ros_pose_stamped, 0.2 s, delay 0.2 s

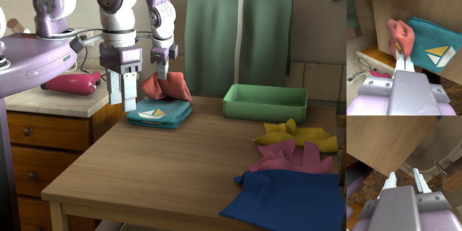R 457 -267 1041, 0 0 -100, 77 -64 0, 49. L 373 285 947, -12 36 -92, 0 -93 -36, 6. Base. Camera 850 -1221 1383, -26 90 -34, 96 28 -1
right_pose: {position: {x: 0.4568, y: -0.2674, z: 1.0406}, orientation: {x: 0.906, y: 0.424, z: 0.002, w: 0.000}}
right_gripper: {position: 0.0490}
left_pose: {position: {x: 0.3732, y: 0.2852, z: 0.9465}, orientation: {x: -0.981, y: -0.010, z: 0.059, w: 0.184}}
left_gripper: {position: 0.0059}
base: {forward: 0.0000, left: 0.0000, turn_left: 0.000}

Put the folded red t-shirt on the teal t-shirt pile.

right_pose: {position: {x: 0.4565, y: -0.2678, z: 1.0406}, orientation: {x: 0.906, y: 0.424, z: 0.002, w: 0.000}}
left_pose: {position: {x: 0.3727, y: 0.2571, z: 0.9316}, orientation: {x: -0.970, y: -0.012, z: 0.044, w: 0.237}}
left_gripper: {position: 0.0040}
